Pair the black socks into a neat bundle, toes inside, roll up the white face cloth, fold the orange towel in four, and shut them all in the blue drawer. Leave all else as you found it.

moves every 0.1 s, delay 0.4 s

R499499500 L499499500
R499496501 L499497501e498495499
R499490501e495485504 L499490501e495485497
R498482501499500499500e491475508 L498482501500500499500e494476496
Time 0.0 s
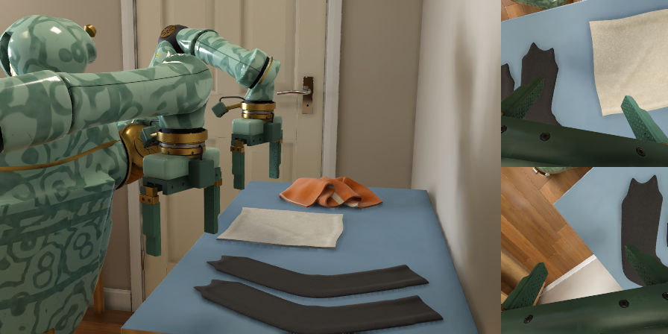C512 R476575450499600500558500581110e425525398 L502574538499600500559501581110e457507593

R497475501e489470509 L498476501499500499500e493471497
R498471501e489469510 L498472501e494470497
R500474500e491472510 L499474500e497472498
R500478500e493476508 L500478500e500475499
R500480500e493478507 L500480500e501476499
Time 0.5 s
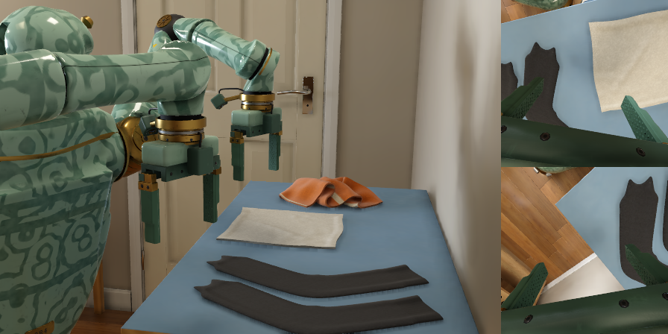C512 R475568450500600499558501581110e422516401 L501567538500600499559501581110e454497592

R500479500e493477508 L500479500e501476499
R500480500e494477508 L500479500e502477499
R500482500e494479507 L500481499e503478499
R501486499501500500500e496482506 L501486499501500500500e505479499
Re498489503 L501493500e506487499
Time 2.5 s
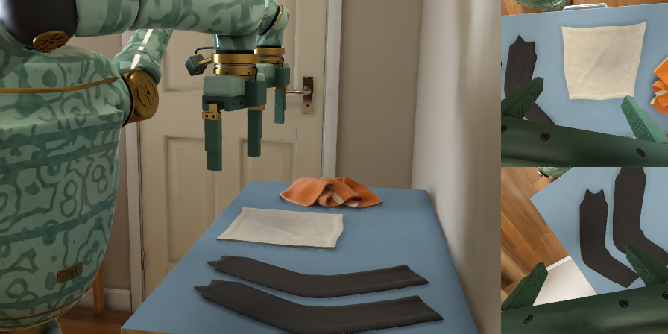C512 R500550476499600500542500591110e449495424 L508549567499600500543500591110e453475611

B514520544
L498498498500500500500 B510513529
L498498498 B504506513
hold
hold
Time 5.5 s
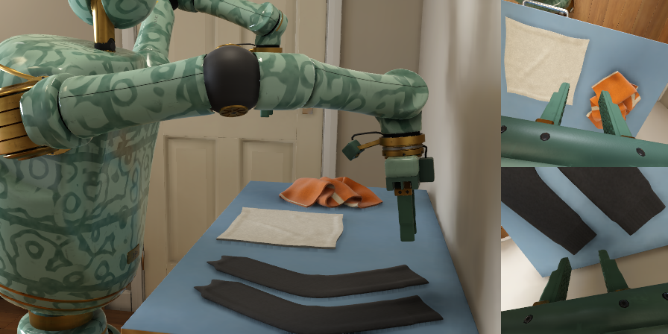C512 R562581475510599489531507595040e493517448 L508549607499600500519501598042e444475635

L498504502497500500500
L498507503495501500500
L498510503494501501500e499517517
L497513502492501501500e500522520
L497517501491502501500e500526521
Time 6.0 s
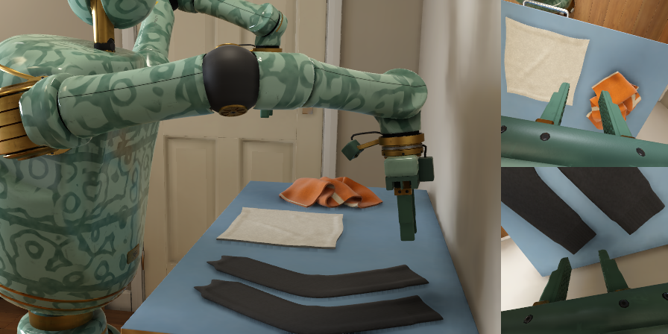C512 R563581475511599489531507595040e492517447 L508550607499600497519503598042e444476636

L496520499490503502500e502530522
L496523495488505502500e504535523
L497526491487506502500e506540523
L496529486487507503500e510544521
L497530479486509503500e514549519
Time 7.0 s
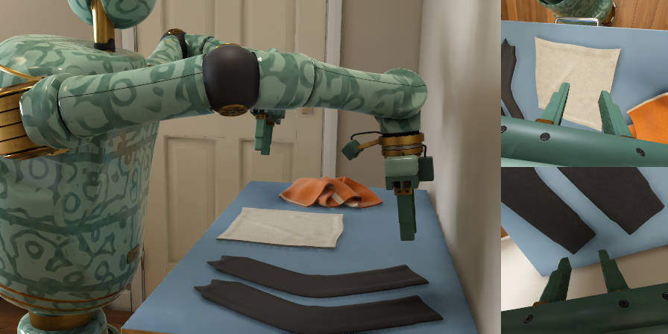C512 R563581475511599489531507595040e492516448 L505573598487590458535543583042e450514658

L510506445488517496500e545545482
L509501440489519494500e549538474
L506498436490521493500e551530467
L502495434491523492500e552522460
L496492434493524491500e551514454
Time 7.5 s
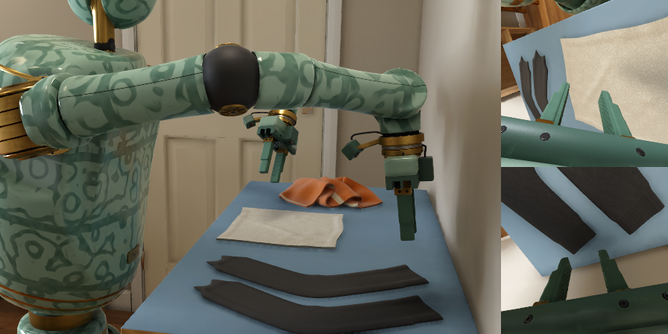C512 R563581475511599489531507595040e493517447 L510581573476578442556560557042e470541654

L491490435495524490500e549506450
L487489437498524489500e546498445
L483489441499524488500e541490442
L480489445501524487500e534483441
L477492450502523486500e528478441
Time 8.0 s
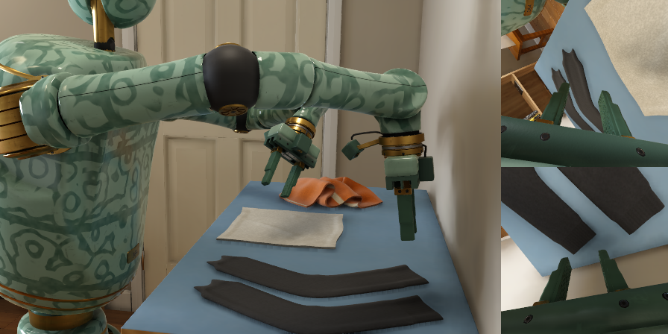C512 R563581475511599489531507595040e492517448 L510578538461574446582555517042e498552631

L475494455503522485500e521475442
L475496461504521485500e515473444
L477498467505520484500e509471446
L478501472506518484500e503471449
L479502476506517485500e499472454
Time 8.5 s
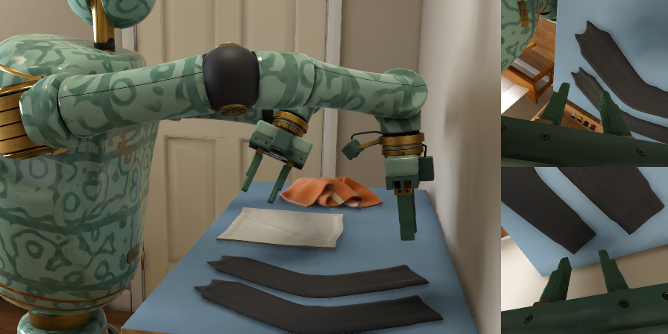C512 R563581475511599489531507595040e492517448 L498574509461586467592534478042e516542599

L482503480506515486500e495474457
L485504484505513487500e493478463
L487504488505512488500e491480467
L489505491505510489500e491483473
L492504492504508491500e491486477
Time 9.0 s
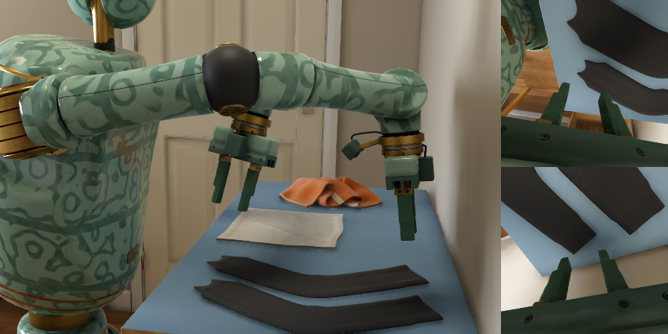C512 R563581475511599489531507595040e493517448 L487575495479597488586512450042e517527571

L494503494503507493500e492489482
L496502496502505494500
L497501498501503496500
hold
L499500500
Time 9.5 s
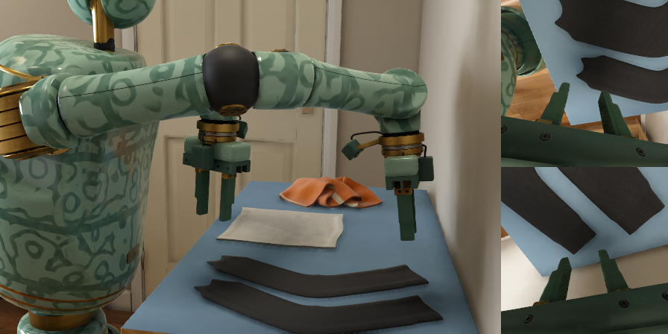C512 R563581475511599489531507595040e492517448 L482578490496600499576502435042e513518557

hold
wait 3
R500507501 L500508500
R500521501 L500524500500500499500
R500532501 L499535499499500498500
R500534502 L499538498498500498500
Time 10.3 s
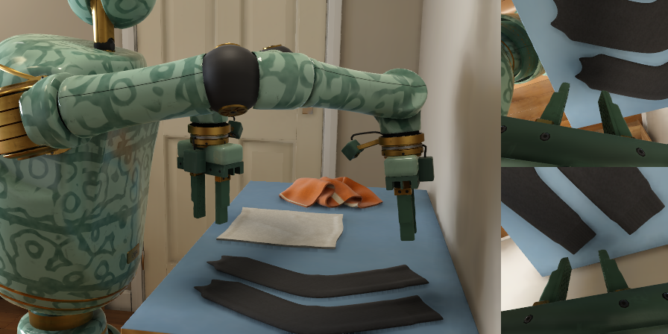C512 R563581475511599489531507595040e492516448 L481578489500600500575500433042e512517555

R500533502 L499538499498500498500
R500533502 L499538500499500498500
R500531501 L499534500499500498500
R500526501 L500526500
R500517500 L499517500
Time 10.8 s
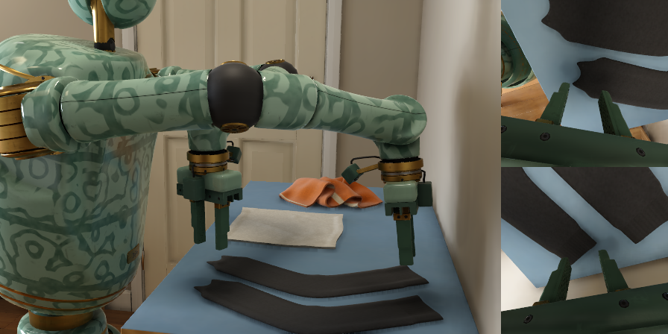C512 R563594476510599489531507595040e494525448 L481594488502600498575497433042e513529553

R499508500 L499508500
R500503500 L499503500
R500502499
R500503499 L499502500
hold
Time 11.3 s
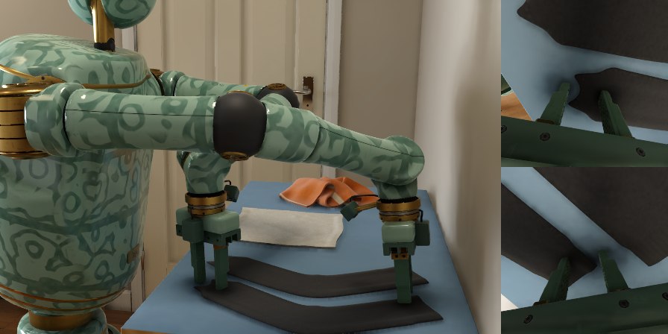C512 R563608476511599489531507595040e495533450 L481607488504600497575495434042e512537552

R500502499 L499501500
R500502499499500500500
hold
hold
R499502498499500500487 L500501499500500500486
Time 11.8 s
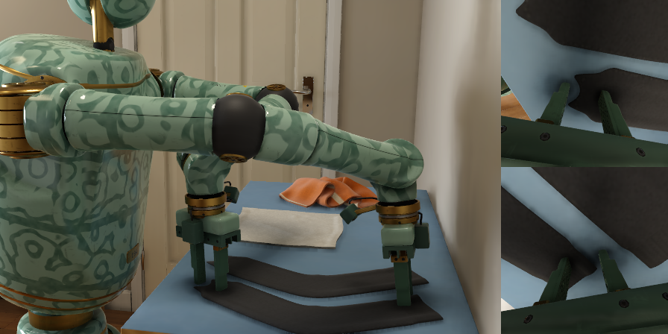C512 R563608476511599490531506595040e495533450 L481607488504600497575495434042e512537552

R499502496 L502502498
R498502493499500500480 L503501497500500500474
R497502491 L504501496
R497502492500500500493 L503502496500500500493
R498502493500500500493 L504502497500500500493
R498502494500500500495 L503501498500500500495
hold
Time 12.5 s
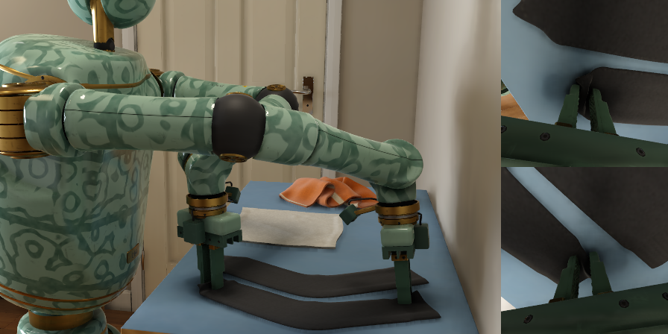C512 R563608475511599489531507595014e494533448 L482607487504600497574495433015e512537552

hold
hold
R500482501499500499500 L501481502
R500462504499500496500 L501461503
R500452507499500495500 L499452505
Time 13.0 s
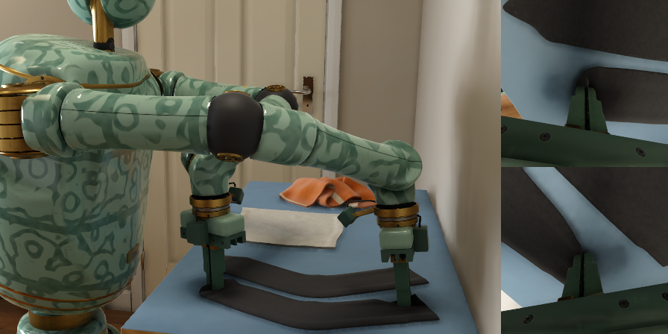C512 R562608472512599489531507595002e494532446 L483607486504600497574495433002e512538552

R499454508499500496500 L498453506500499500500
R501461513499500496500 L500460510
R502470519499499496500 L501470516
R502483528 L502482523500499501500
R503494534500498500500 L502493528500498501500
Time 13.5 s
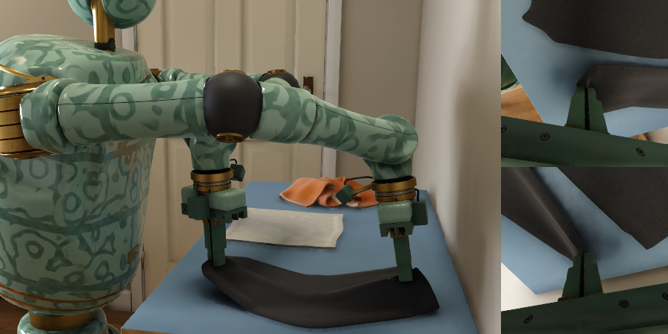C512 R562593474517598488531506595002e492520443 L483592488504600497575494434002e513524555

R504504537500498500500 L503503530501497501500e507502526
R504511535500498500500 L502511530501498500500e507508525
R503517530500498499500 L502517527501499500500
R502520524 L502520523501499500500
R502524519500499500500 L501524518
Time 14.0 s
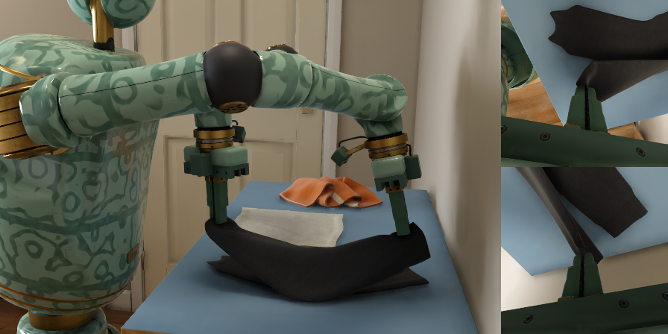C512 R563582487521597487529506596002e494517454 L484581499504600496576494436002e515517567

R502526516500499500500 L500527515500499500500
R501527513 L501528513
R501525510 L500527511500499500500
R500522506 L500525507
R500518502 L500522503
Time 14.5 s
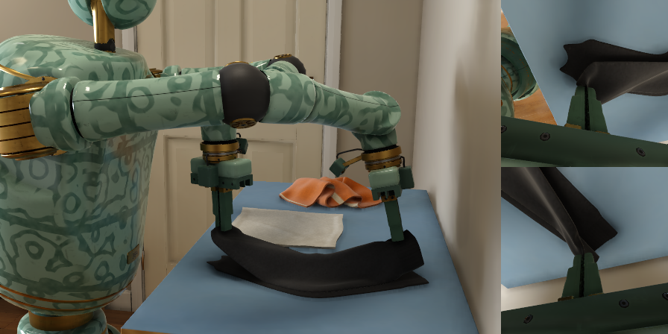C512 R565593501521597488527507596002e496526467 L486592511504600497578495437002e518526576

R500510501 L500513501
L499504500
hold
hold
R499499501500500500513 L499499501500500500516
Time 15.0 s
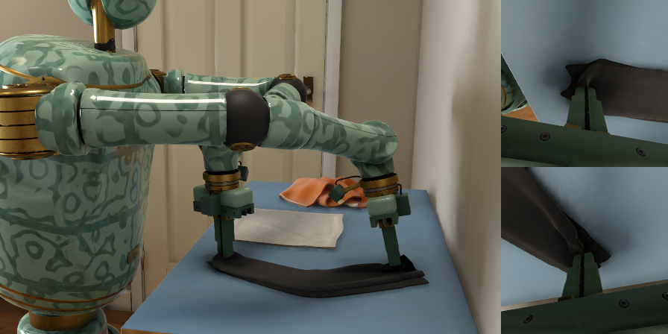C512 R565605505521597488526506596002e496534472 L486606515504600497578495438002e519535579

R500498502500499500529 L498498501500500500534
R500497503 L497497502
R500494502500500500500 L497494502500500500504
R498480502500501500500 L496479503e500486503
R496467500500502500503 L495466504e499475503
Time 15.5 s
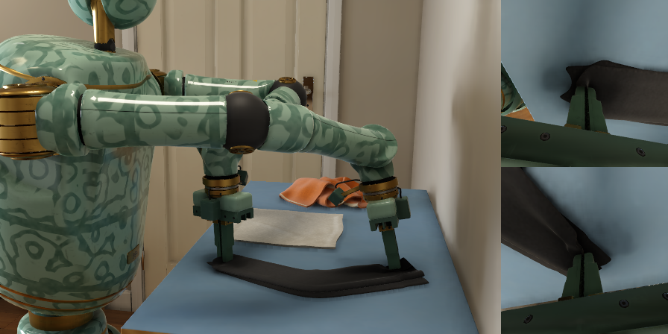C512 R565605506522597488526506596023e496534472 L486606515504600497578495438020e519535579

R492469491502508500500 L496473503
R488479482504515500500 L498488500501500501503
R486484474504518500500 L500495499
R483485470504518500500 L501495499
R482484469504518501500 L500494500
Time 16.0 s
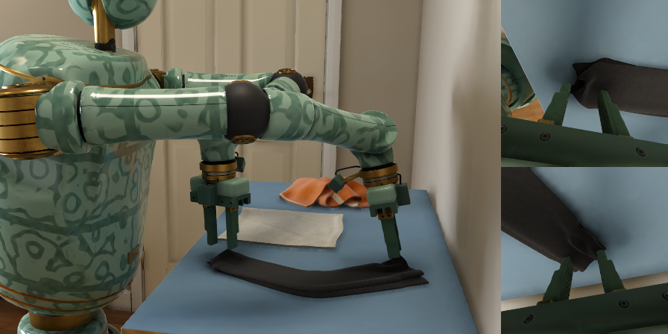C512 R564596506522597487528506596034e496526468 L484596517504600496578494438039e518527580

R482484468504518501503 L500495500500500500503
R482485468504518501500 L501495500
R482485468504518501500 L501495500501499501500
R482484469503518500500 L501495500
R482484469503518500500 L501494499500500500503
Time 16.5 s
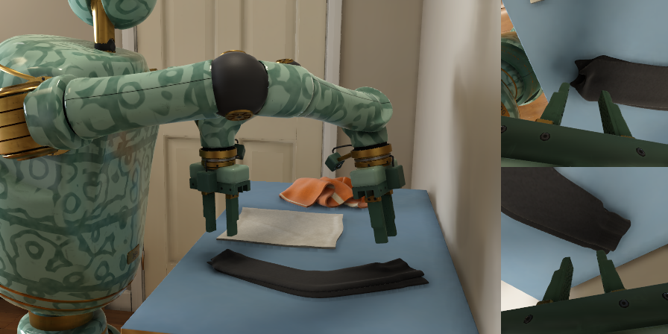C512 R556587491518598488558499582034e493516448 L484593517503600497578496438045e518524581

R482485468504518501500 L500494499
R482485468504518501503 L501495500501500501500
R482485468504518501500 L501495500
R483485468504518501500 L501494500
R482485468504518501500 L501494499
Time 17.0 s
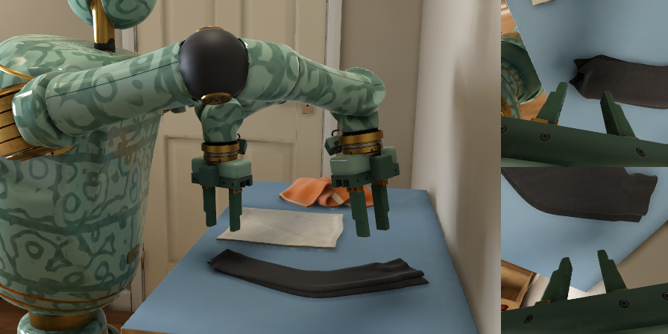C512 R547578474514598489581494558037e485510430 L485590517502600498579497439048e518522581

R482485469503518500500 L502494499500500500504
R482485469503518500500 L501494499501500501500
R482485469504517501503 L501495500
R483484469504517501500 L501495500
R483485469503518501500 L501494500500500500503
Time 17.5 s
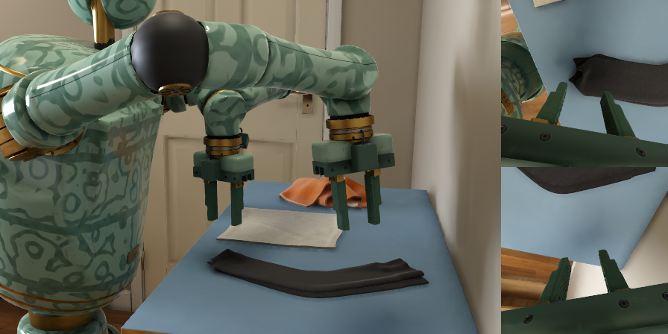C512 R538570457511599493596492527040e473506415 L486587516501600499579498439049e518520581

R482484469503518500500 L501494500
R484485471503516500500 L501495499500500501500
R490491482502510501500 L501497499
hold
L500500501
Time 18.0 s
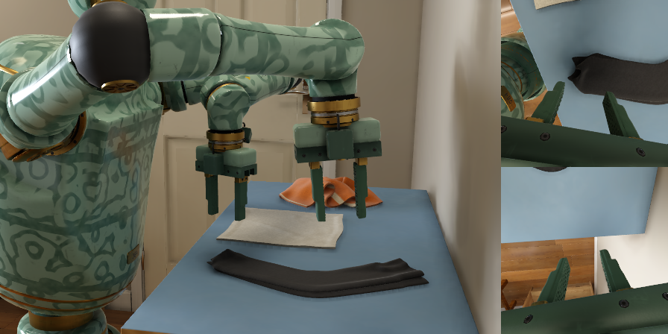C512 R529562440508600496599491493043e459505404 L487584516501600500579499439055e517518582

hold
hold
hold
L501510499500500500497
L502530498
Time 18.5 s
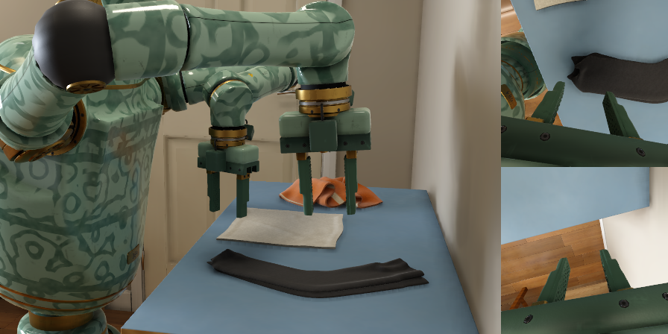C512 R526559433508600498598492481043e456505401 L487583516499600500579500439055e517518582

R499500500 L502544497501500500497
L503547496
L502541497
L501531499499500499500
L500519501
